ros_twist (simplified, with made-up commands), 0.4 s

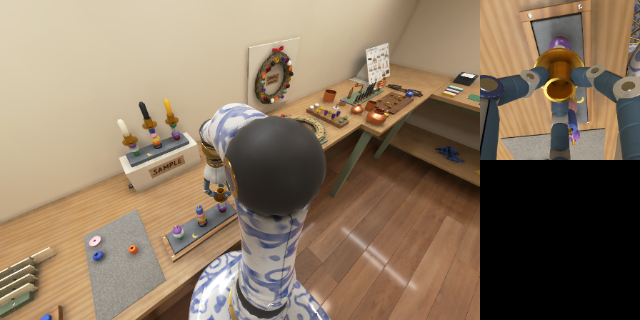R 367 -83 146, 0 1 -100, -78 63 0, 22, tips 0 -20 146, 17 10 146, -15 9 146. Base. Camera 6 101 682, 58 -43 -69, -60 -80 0

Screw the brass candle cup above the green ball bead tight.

twist: {linear: {x: -0.002, y: 0.000, z: -0.001}, angular: {x: 0.00, y: -0.01, z: -1.56}}
gripper: {position: 0.007}
thumb: {thumb_x: 0.000, thumb_y: 0.010, thumb_z: -0.010}
index: {index_x: -0.014, index_y: -0.005, index_z: -0.014}
middle: {middle_x: 0.011, middle_y: -0.007, middle_z: -0.012}
cmd_vel: {linear: {x: 0.000, y: 0.000}, angular: {z: 0.000}}
